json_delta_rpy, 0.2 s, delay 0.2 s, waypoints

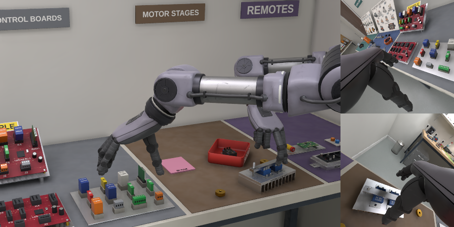R 323 -367 953, 0 0 -100, -55 84 0, 96, tips 15 -11 123, 26 106 124, 5 105 125, -11 40 66, -27 38 59. L 622 -17 1036, 0 0 -100, -100 0 0, 96, tips 15 12 123, 26 -105 124, 5 -106 125, -16 -106 122, -40 -102 103. Base. Camera 385 926 1483, 16 -94 -32, -99 -17 2

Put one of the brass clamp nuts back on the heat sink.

{"right": {"position": {"x": 10.4, "y": 8.7, "z": 15.6}, "rotation": {"roll": 0.1, "pitch": -0.1, "yaw": -0.9}, "thumb": {"thumb_x": -0.1, "thumb_y": 2.2, "thumb_z": 0.2}, "index": {"index_x": -0.5, "index_y": -3.5, "index_z": 0.5}, "middle": {"middle_x": 0.0, "middle_y": -2.8, "middle_z": 0.0}, "ring": {"ring_x": -0.1, "ring_y": 0.0, "ring_z": -0.3}, "little": {"little_x": -0.1, "little_y": 0.0, "little_z": 0.1}}, "left": {"position": {"x": 0.7, "y": 0.1, "z": 0.1}}, "base": {"forward": -0.6, "left": 0.1, "turn_left": 0.0}}
